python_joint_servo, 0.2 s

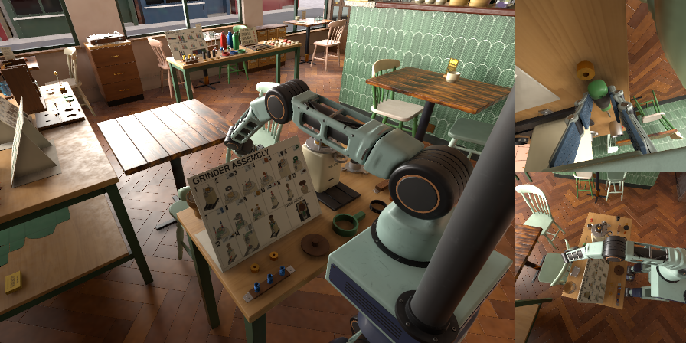R joints -6 76 -5 58 -38 58 -59, 654 -133 30, -3 -60 -80, 100 -5 0, 32. Torso joints 422. Base. Camera -136 486 734, 68 -46 -57, -58 -82 -3
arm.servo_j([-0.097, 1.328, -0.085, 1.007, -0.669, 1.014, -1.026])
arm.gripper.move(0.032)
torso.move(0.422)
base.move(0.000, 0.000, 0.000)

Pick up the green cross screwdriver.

arm.servo_j([-0.098, 1.276, -0.084, 1.045, -0.667, 1.024, -1.037])
arm.gripper.move(0.000)
